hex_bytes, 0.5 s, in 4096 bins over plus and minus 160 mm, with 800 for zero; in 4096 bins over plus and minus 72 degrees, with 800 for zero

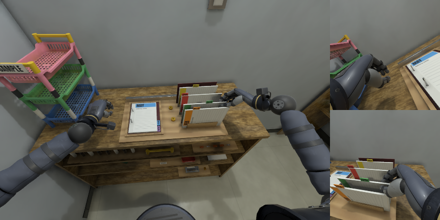R 276 461 453, -67 73 12, 4 -13 99, 7, tips 15 37 124, 21 59 125, 4 59 126, -13 59 122, -27 61 110. L -274 506 448, 8 82 56, 6 56 -83, 8, tips 15 -35 124, 21 -58 126, 4 -58 125, -12 -59 122, -28 -61 109. Base. Head -8 48. Camera 612, 0 75 66, 100 0 0

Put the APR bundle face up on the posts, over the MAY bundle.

8008008008057FF801FFF8219087A57FB7757D57FF7A37E38097B77F47FD7A57FE800800800800800800EA5800800800800800800800800800800800800800800800800800800800800
